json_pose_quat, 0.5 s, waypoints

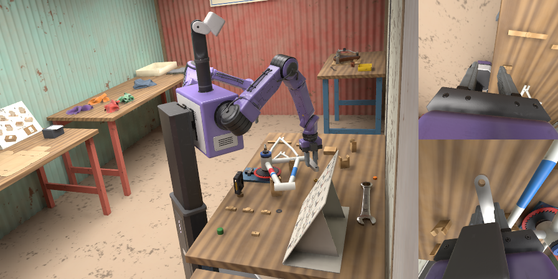R 474 -148 106, 1 0 -100, -97 25 -1, 27. L 471 419 171, 0 0 -100, 65 -76 0, 44. Base. Camera -534 -1578 933, 32 88 -35, 92 -38 -13
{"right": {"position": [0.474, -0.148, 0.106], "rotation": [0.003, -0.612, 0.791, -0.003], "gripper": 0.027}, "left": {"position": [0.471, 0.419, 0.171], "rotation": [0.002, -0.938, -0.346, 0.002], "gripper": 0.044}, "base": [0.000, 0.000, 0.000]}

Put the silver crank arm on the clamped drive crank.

{"right": {"position": [0.409, -0.049, 0.194], "rotation": [0.000, -0.870, 0.493, -0.002], "gripper": 0.000}}
